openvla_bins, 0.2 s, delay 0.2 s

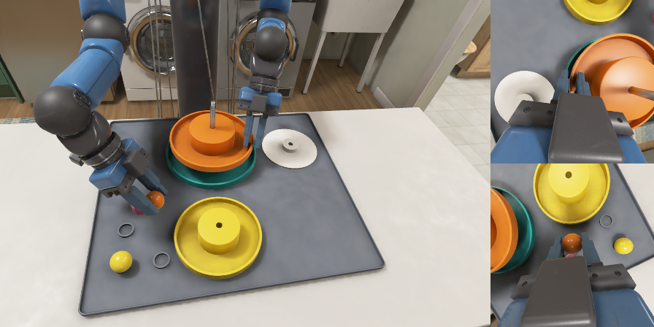R -178 71 582, 43 68 60, -17 71 -68, 36. L 17 -53 721, -17 94 29, -98 -19 4, 18. Base. Camera 567, 10 -67 -73

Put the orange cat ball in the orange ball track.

125 93 139 129 125 131 72 128 116 102 127 130 130 194 128 128 128
